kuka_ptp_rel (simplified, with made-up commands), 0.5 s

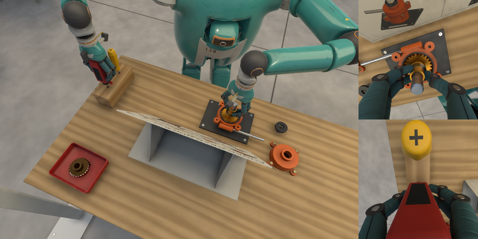R joints 124 131 -109 127 98 -86 -47, 284 -478 144, 1 0 -100, 42 91 1, 36, tips 0 -26 145, 12 27 146, -12 27 146. L joints 103 39 -75 105 -89 88 -47, 420 11 92, 0 1 -100, -70 -71 -1, 19, tips 0 19 145, 12 -18 146, -12 -17 147. Torso joints 444. Base. Camera 822 -228 727, -50 5 -87, 4 100 3

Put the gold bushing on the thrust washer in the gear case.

R: GRIP(20.6)
L: PTP_REL {A1 -0.14, A2 -0.07, A3 -0.10, A4 -0.02, A5 -0.18, A6 -0.11, A7 0.01}
L: GRIP(36.2)
L: SET_thumb({thumb_x 0.0, thumb_y 13.6, thumb_z 1.2})
L: SET_index({index_x 0.0, index_y -12.1, index_z 1.1})
L: SET_middle({middle_x 0.0, middle_y -13.4, middle_z 1.2})
